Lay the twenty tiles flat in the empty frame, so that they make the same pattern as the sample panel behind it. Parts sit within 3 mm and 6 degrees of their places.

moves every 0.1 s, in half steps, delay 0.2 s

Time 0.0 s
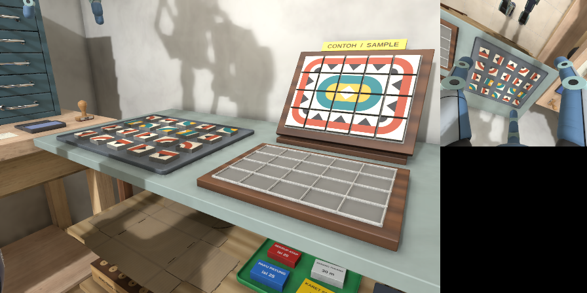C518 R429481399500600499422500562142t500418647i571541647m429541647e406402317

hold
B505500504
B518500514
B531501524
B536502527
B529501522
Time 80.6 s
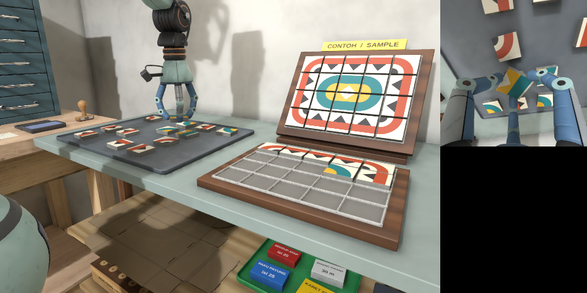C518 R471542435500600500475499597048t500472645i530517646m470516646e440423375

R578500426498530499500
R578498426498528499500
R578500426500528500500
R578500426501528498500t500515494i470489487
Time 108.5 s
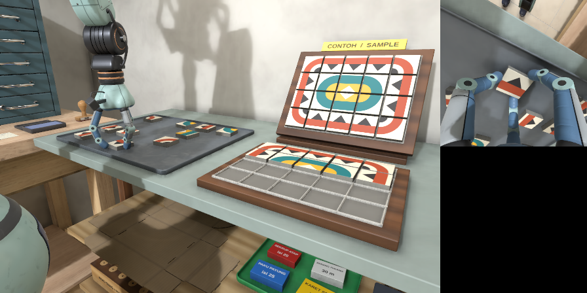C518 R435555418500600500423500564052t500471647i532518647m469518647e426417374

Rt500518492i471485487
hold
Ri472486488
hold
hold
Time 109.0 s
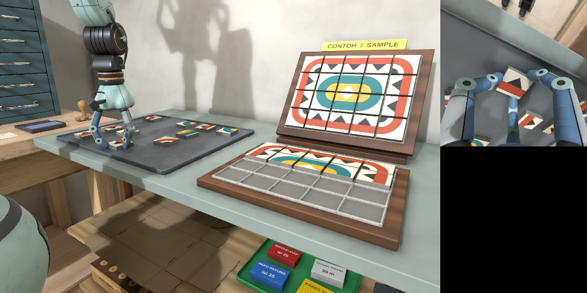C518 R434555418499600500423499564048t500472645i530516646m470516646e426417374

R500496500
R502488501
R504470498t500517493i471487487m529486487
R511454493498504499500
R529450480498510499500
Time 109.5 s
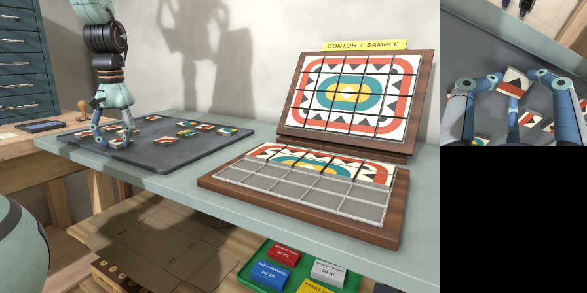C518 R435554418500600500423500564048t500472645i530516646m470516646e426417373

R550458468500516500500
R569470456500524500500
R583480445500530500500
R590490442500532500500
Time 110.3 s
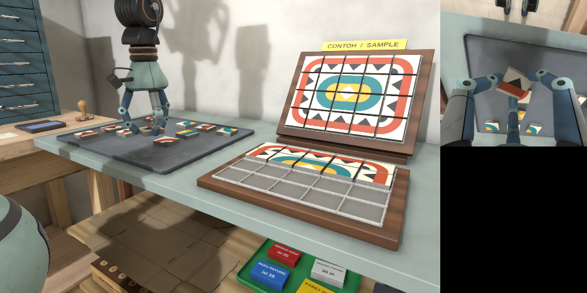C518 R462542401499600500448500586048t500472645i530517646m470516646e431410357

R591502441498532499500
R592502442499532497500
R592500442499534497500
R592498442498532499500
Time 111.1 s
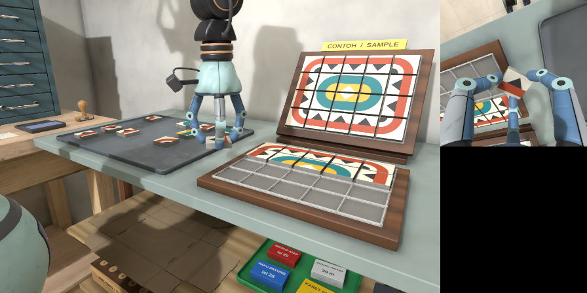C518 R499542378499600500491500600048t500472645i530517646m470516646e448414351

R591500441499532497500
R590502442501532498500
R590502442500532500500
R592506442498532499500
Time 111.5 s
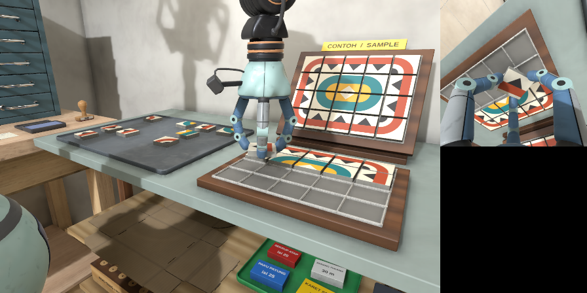C518 R520542366500600500515500599048t500472645i530517646m470516646e459419348

R591508443498532499500
R586512445499530497500
R582512447499528497500
R569512456501524498500
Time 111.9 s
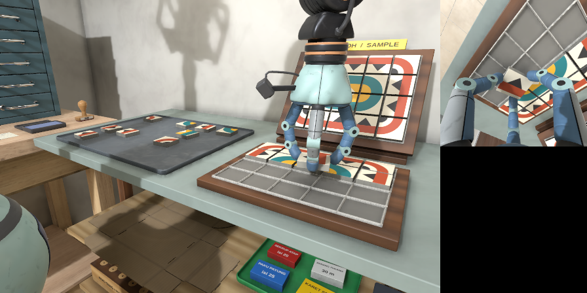C518 R542543352499600500541501591048t500472645i530517646m470516646e471428343

R554512465500520500500t500515494i469488486m531488486
R535508477498514499500
R520506487499508497500
R509504494
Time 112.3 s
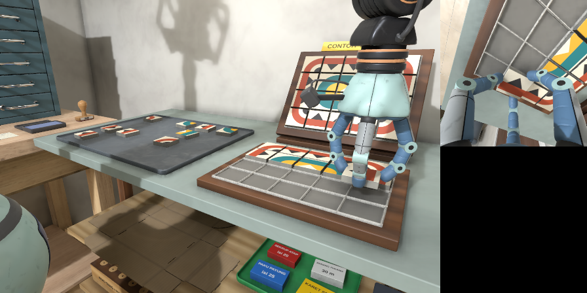C518 R555546344499600500555500583048t500472645i530517646m470516646e481437339

hold
hold
hold
hold
R502506504
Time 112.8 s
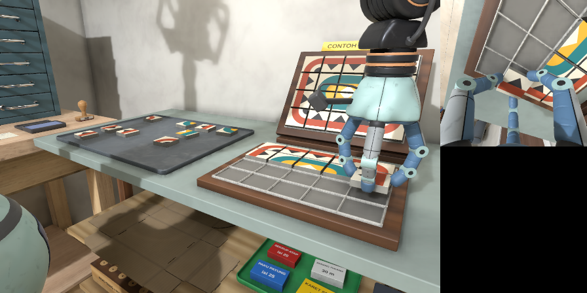C518 R558547342500600500558500581048t500472645i530517646m470516646e483439338

R504512505
R504516505
R502516504t500511496i476490491m523490491
R499514502t500504499i491497498m509497498
R499508502t500499500i501500500m499501500
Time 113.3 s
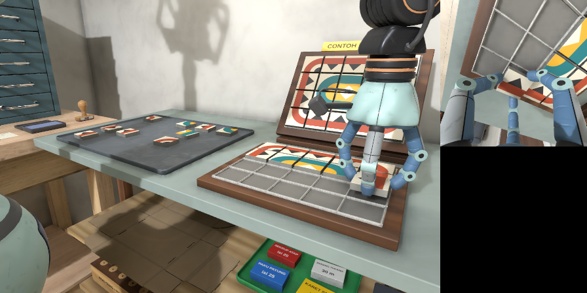C518 R558549343500600500558500581048t500472645i530517646m470516646e484440338

R500504500t500497500i503502500m498502500
R500498500t500495500i504502500m496502500
R500486500t500491501i504503500m496503500
R500478500t500493501m498502500
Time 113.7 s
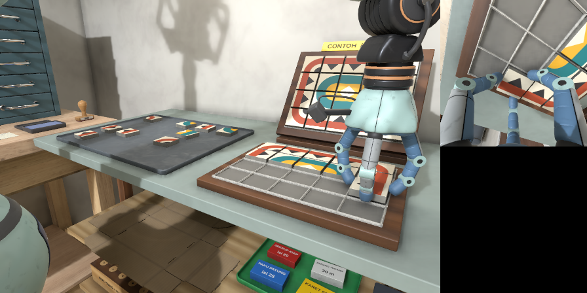C518 R558551343500600500558500581053t500470646i532518647m468518647e485442338

R498484499i500501500m500501500
Rt500498500i499499500m501500500
hold
hold
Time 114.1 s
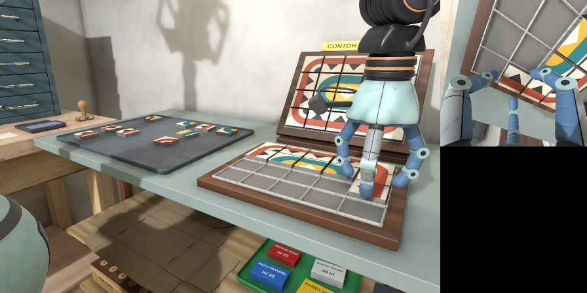C518 R558548343500600500558500581063t500462646i535520646m465520647e484440338

R498488503500502500500t500498500i501501500m499500500
R493476512500504500500i501501500
R481474531500510500500
R468480548499518502500
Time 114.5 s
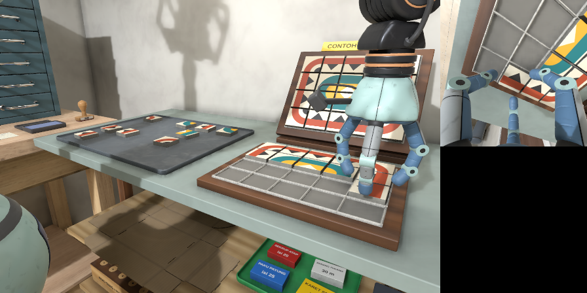C518 R558546344500600500559500581063t500460646i535520647m466520647e483439338

R457486565500526500500
R448492581502530501500
R444496587502532501500
R444498587502534501500
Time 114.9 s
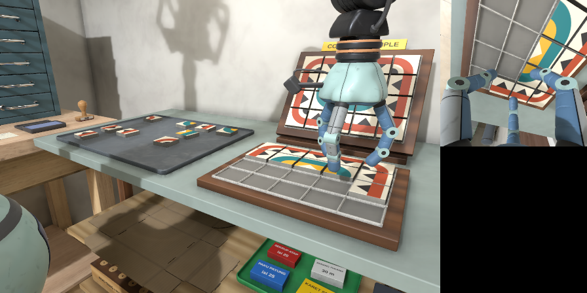C518 R550543355500600500571500571065t500460646i535520647m465520647e478434343

R443498589502534501500
R443500589502534501500
R444500587500534500500
R441500588500534500500
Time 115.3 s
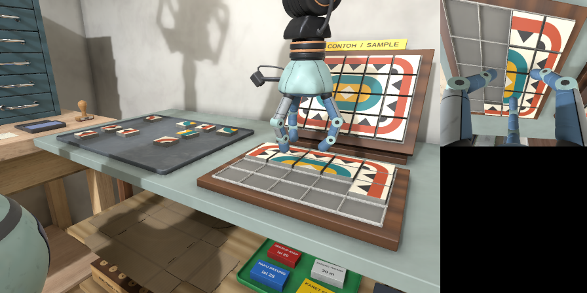C518 R539542372500600500584500554065t500460646i535520647m465520647e470429351

R441500588502532501500
R444500587502532501500
R443500589502534501500
R444500587502534501500
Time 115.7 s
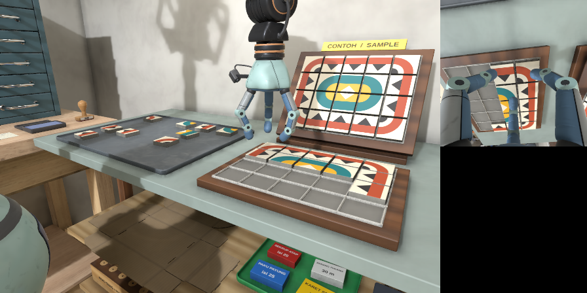C518 R524542393500600500596500528065t500460646i535520647m465520647e463427359

R441500588502534501500
R441500588502534501500
R443500589502534501500
R444500587502534501500
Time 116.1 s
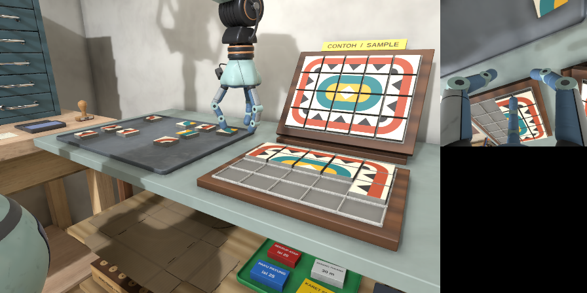C518 R511542412500600500600500503065t500460646i535520647m465520647e457427367

R441500588502534501500
R441500588502534501500
R444502587502534501500
R444506587502534501500
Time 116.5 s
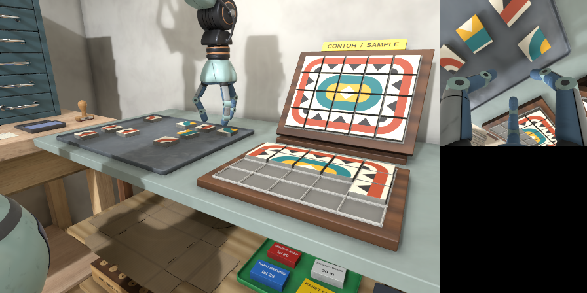C518 R498542431500600500597500478065t500460646i535520647m465520647e452429375

R444508587502534501500
R444512587502534501500
R445516586500532500500
R448518581500530500500
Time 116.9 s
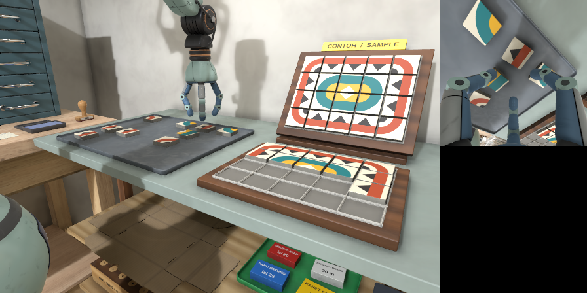C518 R487543447500600500590500456065t500460646i535520647m465520647e448434384

R455518569502526501500
R466516552502520501500
R476512535503514499500
R486508519
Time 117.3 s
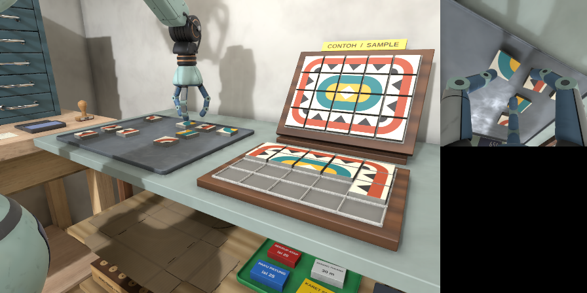C518 R475547466500600500577500436065t500460646i535520647m465520647e443443394

R495504509502502501500
R498502503500502500500
R500502500
hold
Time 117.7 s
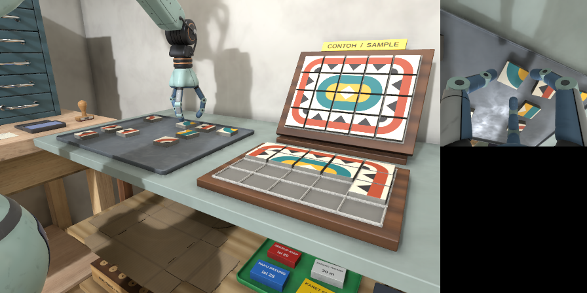C518 R472549470500600500574500432065t500460646i535520647m465520647e442447397

hold
hold
R499510502
R498522503
R498528503499498502500
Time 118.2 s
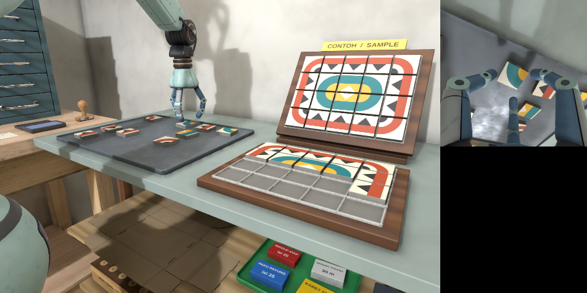C518 R472549470500600500573500432065t500460646i535520647m465520647e442447397

R499526502t500505500i495497500m505497500
R500520500t500512500i490494500m511494500
R500514500i490494500
Rt500512500i499500500m501500500
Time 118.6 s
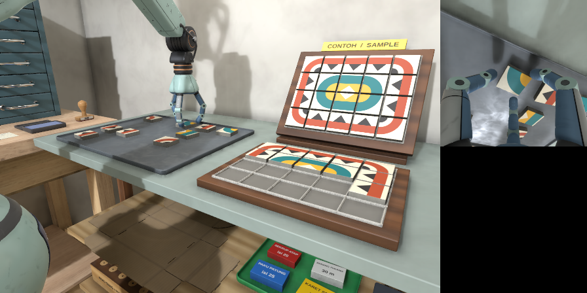C518 R471554470500600500574500433063t500460646i535520647m466519647e442450399

Rt500503499i493497498m507497498
Rt500511495i482491493m518491493
Rt500516492i472484487m528484487
Rt500519492i470484486m530484486
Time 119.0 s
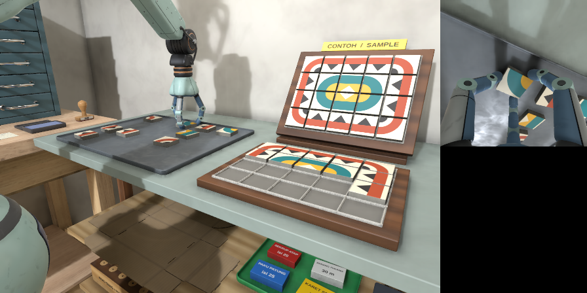C518 R471555470500600500574500433052t500470647i532518647m469517647e443451399

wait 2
R500496500i471486487m529486487
R500488500
R503468495502498501500
R506452487502496501500
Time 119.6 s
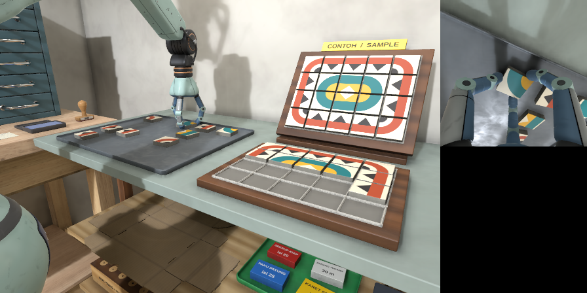C518 R471556470500600500574500433048t500471645i530516646m470516646e443451399

R517450468500488500500
R531456449500478500500
R545468427500470500500
R552480412498464499500i470487487m530487487
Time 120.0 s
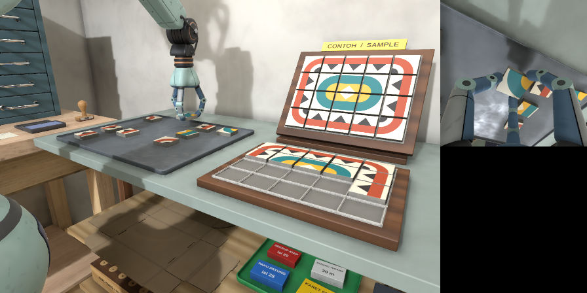C518 R473547467499600500577501436048t500471645i530516646m470516646e443444395

R555490407498462499500
R556496405500462500500
R557500404500462500500
R559500405498460499500
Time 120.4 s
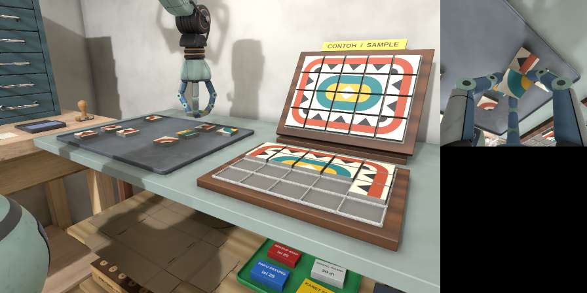C518 R484542449500600500590501457048t500471645i530516646m470516646e446434385

R559500405498460499500
R556500405498460499500
R556500405498460499500
R557500404498462499500
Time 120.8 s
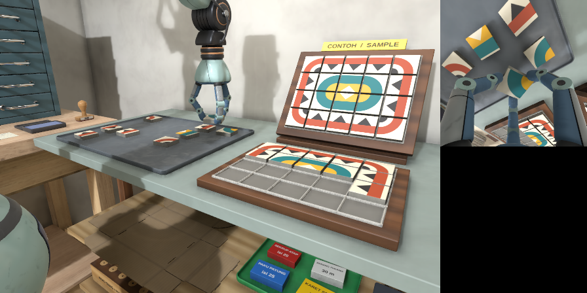C518 R497542429499600501599501486048t500471645i530516646m470516646e451428374

R557500404498462499500i469488487m530488487
R557500404498460499500
R556500405498460499500
R558500406498460499500
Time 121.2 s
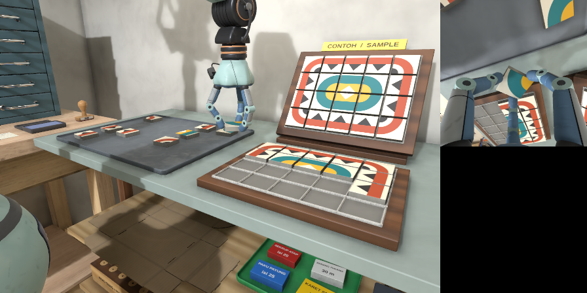C518 R510542408499600501599500515048t500471645i530517646m470516646e456425365

R558500406498460499500
R557502404498460499500
R557506404498462499500i469487486m531488486
R556510405498462499500
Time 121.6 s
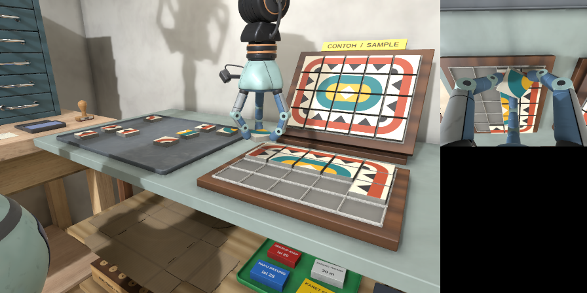C518 R521542390499600501592500540048t500472645i530517646m470516646e462425357

R554512409498462499500
R552512412498464499500
R543512426498470499500
R535510444498476499500
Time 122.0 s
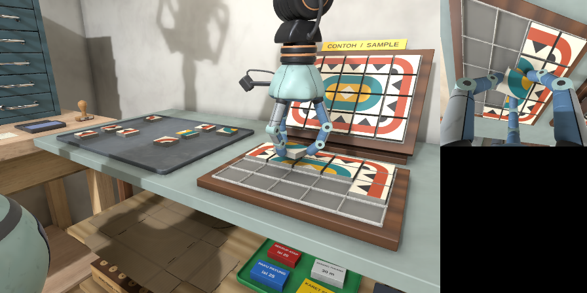C518 R536544367499600500574500567048t500472645i530517646m470517646e469428349

R522508464498484499500
R514506478498490499500
R506504490t500516493i469488486m531488486
hold
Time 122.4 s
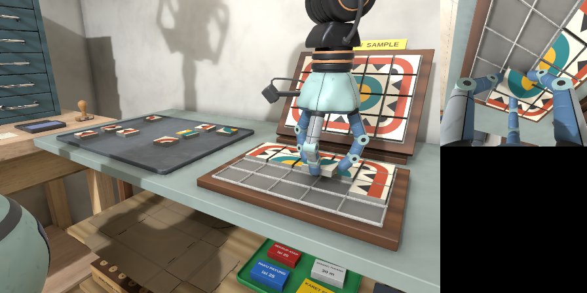C518 R543546355500600500561500579048t500472645i530517646m470517646e475431344

hold
hold
hold
R500506500t500515494i469489487m531489487
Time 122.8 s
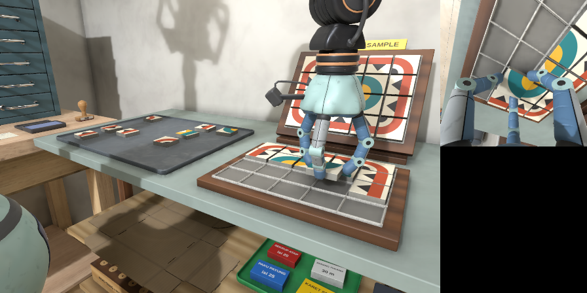C518 R544547353500600500559500581048t500472645i530517646m470517646e475432343

R498514499500498500500
R498518499
R500516500t500511496i477490491m523490491
R500512500t500504499i491497498m509497498
R500508500t500499500i501500500m499500500
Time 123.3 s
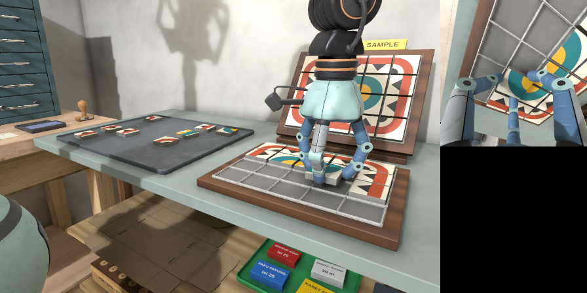C518 R544549353500600500558500581048t500472645i530518646m470517646e476432344

Rt500497500i503501500m498502500
Rt500495500i504502500m496502500
R497490498490500496500t500491501i504502500m496503500
R494482494484500492500i502502500m497502500
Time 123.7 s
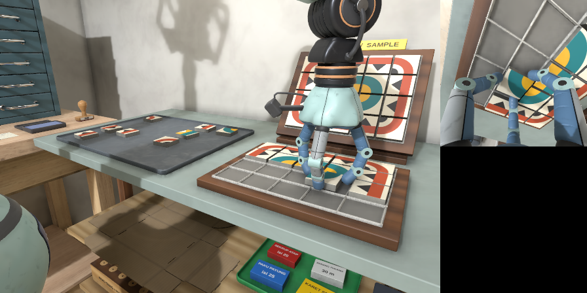C518 R544551353500600500558500581053t500470645i532518647m468518647e477433344

R493486489487500494500i499500500m500501500
R493494481i499500500m501499500
R501500479i499499500m501499500
R509500485
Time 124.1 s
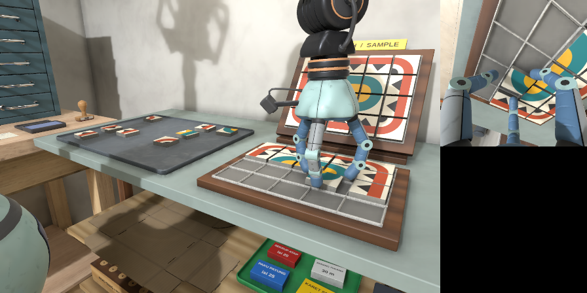C518 R544549352503600493558504581063t500462646i535520647m465520647e474431345

R512500488
R511500490
R510500492
R508498495
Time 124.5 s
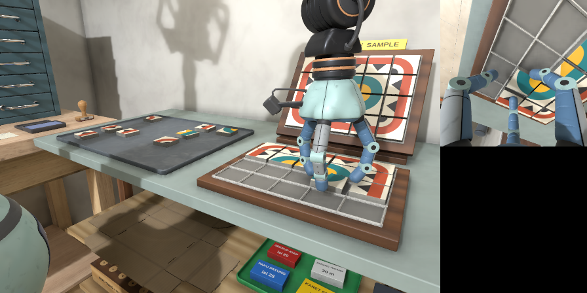C518 R545549348503600491558505581062t500461646i534520647m466520647e475431344

R504492498
R501488498
R500490500
R500496500
